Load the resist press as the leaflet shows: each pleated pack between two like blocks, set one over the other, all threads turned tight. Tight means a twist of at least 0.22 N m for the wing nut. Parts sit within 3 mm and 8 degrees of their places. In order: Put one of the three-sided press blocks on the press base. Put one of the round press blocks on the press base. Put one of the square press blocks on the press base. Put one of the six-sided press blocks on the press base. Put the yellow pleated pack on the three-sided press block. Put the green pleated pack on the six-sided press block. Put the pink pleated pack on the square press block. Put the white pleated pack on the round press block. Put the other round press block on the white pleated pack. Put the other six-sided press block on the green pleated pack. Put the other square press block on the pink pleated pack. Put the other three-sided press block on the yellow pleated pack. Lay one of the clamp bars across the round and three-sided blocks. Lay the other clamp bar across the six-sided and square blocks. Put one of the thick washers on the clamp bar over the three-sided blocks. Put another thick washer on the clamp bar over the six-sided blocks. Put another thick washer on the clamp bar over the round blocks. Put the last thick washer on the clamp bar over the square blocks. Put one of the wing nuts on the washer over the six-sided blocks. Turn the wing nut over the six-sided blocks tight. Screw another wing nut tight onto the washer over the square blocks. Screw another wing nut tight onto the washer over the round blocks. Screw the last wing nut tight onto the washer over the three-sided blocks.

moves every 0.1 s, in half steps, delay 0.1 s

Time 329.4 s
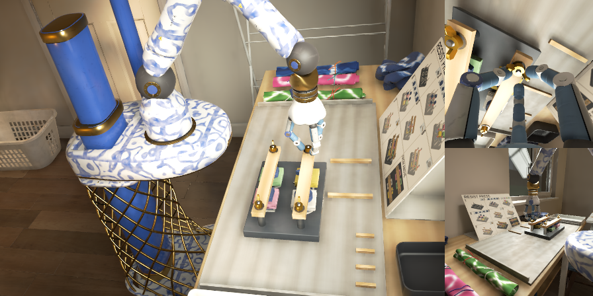C536 R528678483500600500589500454026t500480646i520511648m482510647e477565521

R492500502500590500500t500499501i498499499
R493500504500588500500
R493498506499588498500t500498501
R494500508499590498500i498499499
R496500507500590500500e511508532
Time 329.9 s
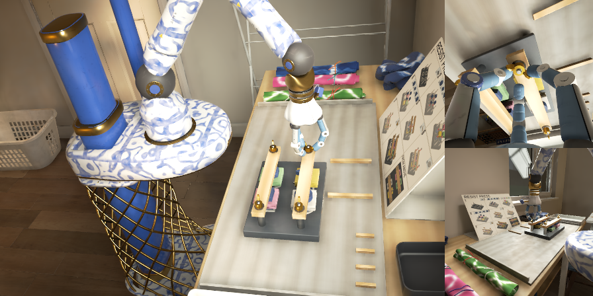C536 R526678484500600500526500403026t500480646i520511647m482510647e478566527

R496500509500588500500i497499499
R498500509500586500500t500497501
R500498508500574500500i495499498
R502500508500558500500i493499498
R502500506500532500500t500496501i492500497
